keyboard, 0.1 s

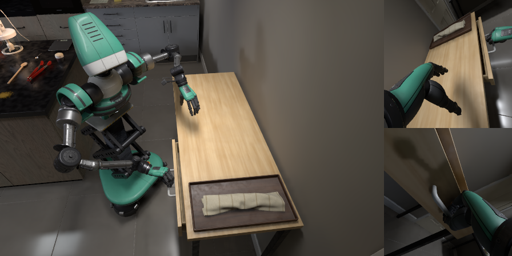R -115 1098 680, 49 75 -44, 86 -51 9, 0, tips 13 36 123, 19 45 123, 4 48 122, -12 52 121, -27 50 109. L -27 862 1032, 3 100 -3, -59 4 81, 96, tips 15 12 123, 21 -104 125, 4 -106 126, -13 -107 121, -28 -105 102. Base. Camera 1863, 0 70 71, 100 0 0

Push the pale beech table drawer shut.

R> d2
